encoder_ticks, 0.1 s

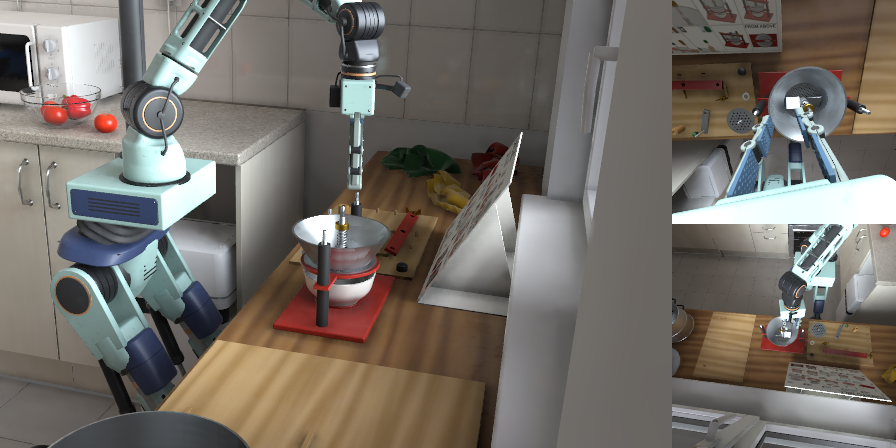R joints -45 33 -73 102 34 70 -50, 483 -71 249, 1 0 -100, 23 -97 0, 41. Torso joints 345. Base. Camera 793 -1444 663, -23 91 -34, 97 26 3
1540,2422,1219,3205,2430,2849,1474,41,345,0,0,2048

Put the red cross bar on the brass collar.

1481,2410,1260,3195,2408,2844,1410,41,345,0,0,2048
